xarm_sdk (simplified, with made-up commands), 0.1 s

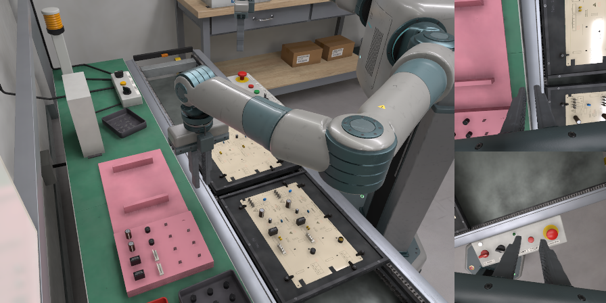R 516 -257 152, 0 0 -100, 2 -100 0, 36. L 588 387 61, 0 -1 -100, -85 -52 1, 16. Base. Camera 491 1034 662, 4 -79 -62, -100 -6 1
right.set_servo_cartesian([515.8, -257.0, 151.9, -179.9, 0.0, 1.2])
right.set_gripper_position(239)
left.set_servo_cartesian([588.1, 386.6, 60.9, 179.6, -0.5, -58.6])
left.set_gripper_position(108)
base.move(0.0, 0.0, 0.0)

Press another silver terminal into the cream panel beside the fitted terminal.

right.set_servo_cartesian([515.8, -257.1, 151.8, -179.9, 0.0, 1.2])
left.set_servo_cartesian([593.6, 458.4, 65.7, 179.8, -0.3, -58.6])
base.move(-0.1, 0.0, 0.0)
